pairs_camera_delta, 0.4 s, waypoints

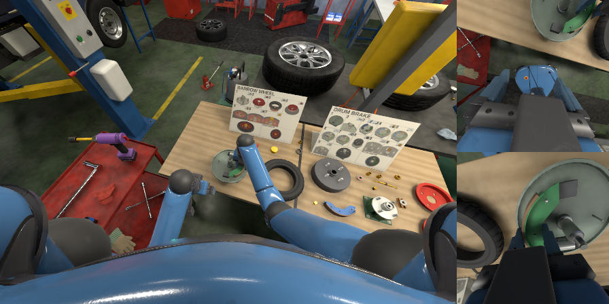R 74 76 899, 1 53 85, -95 -26 17, 38. L -113 156 696, 10 31 95, 97 16 -16, 94. Base. Camera 892, 0 -53 -85

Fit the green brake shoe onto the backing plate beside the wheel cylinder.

R: position x=+1 y=+6 z=+7 rotation rx=+0.1 ry=+0.0 rz=+0.0 grip=-38 | L: position x=+0 y=+0 z=+0 | base forward=+0 left=+0 turn_left=+0.0
